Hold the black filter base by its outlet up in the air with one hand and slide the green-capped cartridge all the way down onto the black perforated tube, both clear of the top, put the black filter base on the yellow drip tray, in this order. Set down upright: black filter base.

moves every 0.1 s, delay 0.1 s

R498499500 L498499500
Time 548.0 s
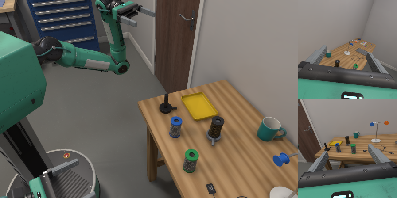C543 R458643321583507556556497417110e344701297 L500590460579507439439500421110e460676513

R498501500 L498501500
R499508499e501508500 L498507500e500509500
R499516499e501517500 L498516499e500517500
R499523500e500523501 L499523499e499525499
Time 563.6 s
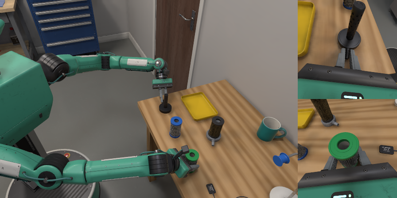C543 R549707372571558540549500413051e416676346 L524715471508564424401500489013e432692543

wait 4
R497497500
hold
hold
hold
R497495500 L498493498
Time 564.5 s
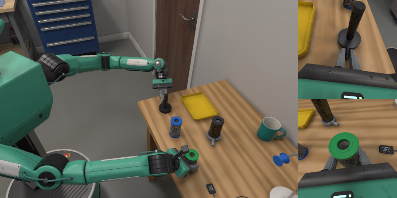C543 R549707372571558540549500413051e416677345 L524715471508564424401500489013e432692543

R496490501 L498486496
R496484501 L499476494
R495479501 L498469493
R495473502501499499500 L498461492500499500500
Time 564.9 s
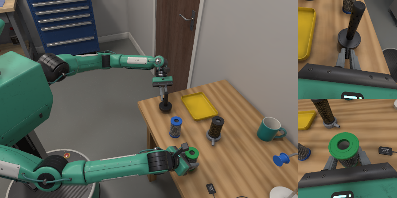C543 R548701373571558540549500413051e416677343 L524707469508564424401500489013e434688543

R495469502 L499455489
R494464503 L499451482500498499500
R494460504500499500500 L499452474
R494457505 L500460462499498500500
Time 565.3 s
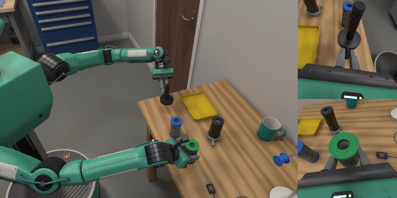C543 R547688374571557542550500414051e416673340 L524688462510565425401500487013e439679544

R494456504500499500500 L501471454499498500500
R494463503500499500500 L500484457
R495471502 L500493466499498499500
R495474503500499499500 L500498472e514494491
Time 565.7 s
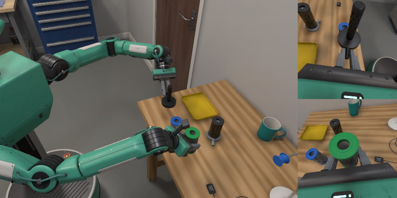C543 R545672375570557542551501414051e418666339 L525680445512565425401500485013e447663544

R495471503 L500500469499498500500e518526480
R495464503500499500500 L500501457499498500500e526543467
R495458504500499500500 L501500447500498500500e530541460
R493455504 L501498446500498499500
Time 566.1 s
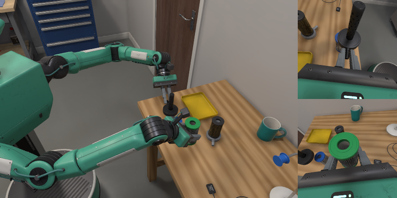C543 R544656378570557543553500415051e419659339 L526681425513565425402500482013e456675532

R492455505500499499500e503468500 L500498450500498499500
R489458509e501469498 L500498456499498499500e515512478
R487464512500499500500 L500498463499498500500e518515468
R483475517501499500500 L501498469
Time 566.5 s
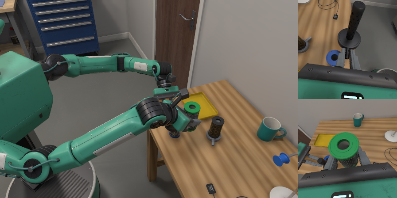C543 R541642381570557544553500415051e419648337 L526680409516564425402500480013e465681519

R481486520 L501500474500499500500
R481495519 L501499480
R482500517e499505493 L499499486
R487507513e498504492 L498499493
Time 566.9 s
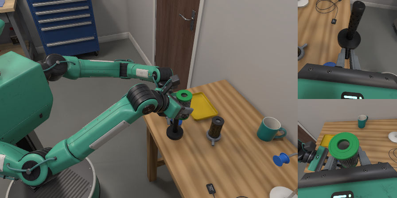C543 R533639389570556544554500416051e418651334 L526681399516565425402500479013e469685510

R492511507e499504494
R495512504500499500500e499509499
R497508501e499508501 L499498500
R498503500e501501502
